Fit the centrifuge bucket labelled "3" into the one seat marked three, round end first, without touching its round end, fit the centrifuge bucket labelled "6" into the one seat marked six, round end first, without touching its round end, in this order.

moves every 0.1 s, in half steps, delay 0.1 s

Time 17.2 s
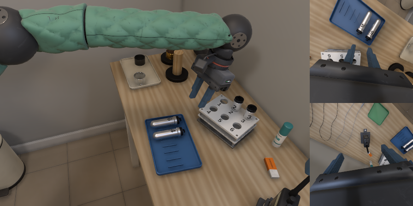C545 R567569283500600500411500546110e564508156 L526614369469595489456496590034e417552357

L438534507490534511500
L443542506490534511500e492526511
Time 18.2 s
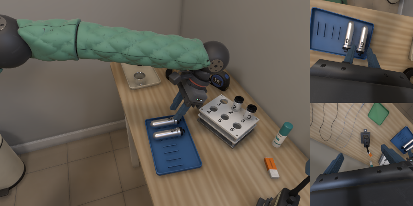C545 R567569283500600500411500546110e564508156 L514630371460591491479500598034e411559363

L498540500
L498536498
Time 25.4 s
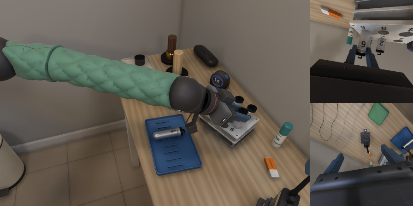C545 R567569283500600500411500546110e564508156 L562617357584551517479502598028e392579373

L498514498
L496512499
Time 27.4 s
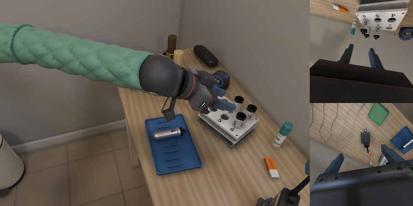C545 R567569283500600500411500546110e564508156 L547597354584552517479502598046e377565376

hold
hold
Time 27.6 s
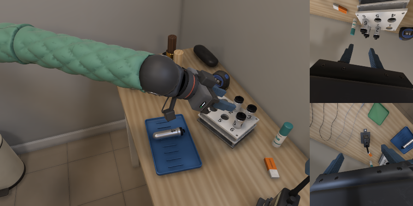C545 R567569283500600500411500546110e564508156 L546597354584552517479502598046e377565376

hold
hold
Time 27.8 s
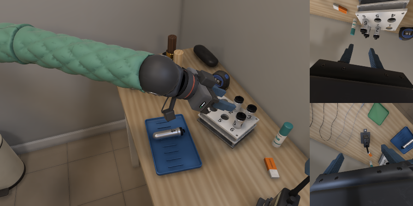C545 R567569283500600500411500546110e564508156 L546597354584551517479502598046e377565376

hold
hold
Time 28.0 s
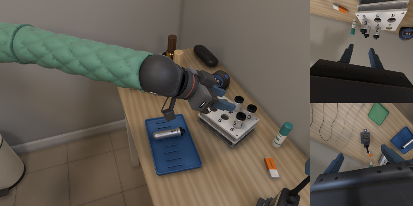C545 R567569283500600500411500546110e564508156 L546597354584552517479502598046e377565376

hold
hold
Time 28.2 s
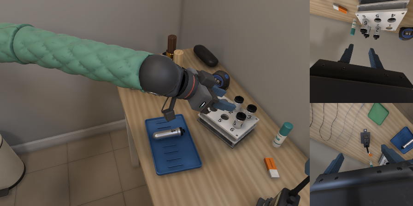C545 R567569283500600500411500546110e564508156 L546597354584552517479502598046e377565376

hold
hold
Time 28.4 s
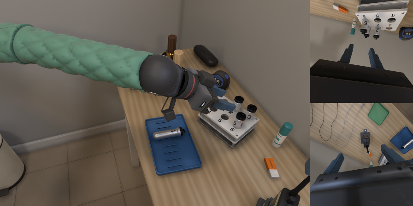C545 R567569283500600500411500546110e564508156 L546597354584552517479502598046e377565376

done
